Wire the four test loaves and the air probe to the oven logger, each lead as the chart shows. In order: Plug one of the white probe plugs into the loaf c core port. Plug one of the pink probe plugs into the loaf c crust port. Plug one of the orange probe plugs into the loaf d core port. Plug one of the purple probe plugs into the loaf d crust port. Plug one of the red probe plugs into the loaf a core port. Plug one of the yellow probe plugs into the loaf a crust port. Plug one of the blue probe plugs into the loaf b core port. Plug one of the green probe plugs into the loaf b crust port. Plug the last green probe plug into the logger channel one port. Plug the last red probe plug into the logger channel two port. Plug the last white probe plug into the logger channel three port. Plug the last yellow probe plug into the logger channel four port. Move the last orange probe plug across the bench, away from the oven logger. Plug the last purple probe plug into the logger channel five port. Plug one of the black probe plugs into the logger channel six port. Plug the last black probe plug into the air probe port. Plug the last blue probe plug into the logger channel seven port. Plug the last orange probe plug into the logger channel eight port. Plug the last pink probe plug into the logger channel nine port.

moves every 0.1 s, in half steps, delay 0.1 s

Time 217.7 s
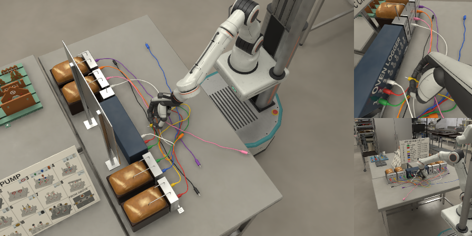C560 R484883462473577442454543577000t525553654i526580656m509564588r486562579l469560572e582786551

R462496485510494484500
R456498481510492482500t500507497i501493497
R458498481506492484500t501509496i502491496
R468498485502496492500t501510495i502490495
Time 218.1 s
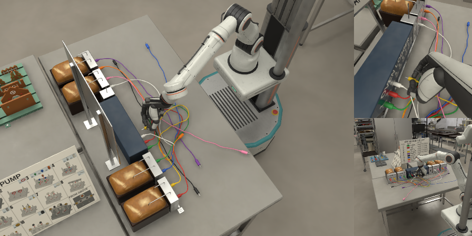C560 R475883458487584446455543578000t525553654i526580656m509564589r485561579l469560572e572794543

R478496490t501512494i502489493
R486496494t501513493i502487492
R488498496t501512494i502488493
R492500496t501508496i502492496m500500499
